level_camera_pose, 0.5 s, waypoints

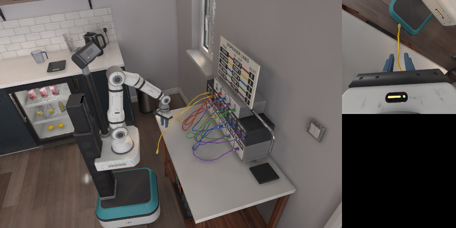R -114 1150 1311, -7 99 -8, -77 0 64, 28. Base. Camera 1997, -4 63 78, 100 6 0
R472788578493599492423500564028 B500500500

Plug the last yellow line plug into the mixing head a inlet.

R472800577493599492426500568028
